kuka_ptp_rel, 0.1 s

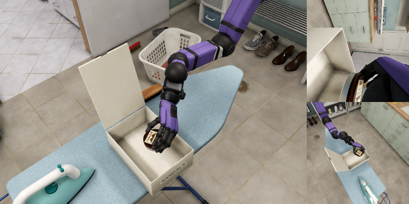R joints 1 26 83 -41 -49 -47, 670 113 1028, 72 -20 -67, 26 97 -1, 72, tips 15 3 122, 21 90 122, 4 91 123, -12 85 120, -28 86 105. Torso joints 541. Base. Camera 988 539 1805, -41 -53 -74, -76 65 -5

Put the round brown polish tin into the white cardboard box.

PTP_REL {A1 0.21, A2 0.75, A3 -1.40, A4 -0.81, A5 0.59, A6 -0.38}
GRIP(57.2)
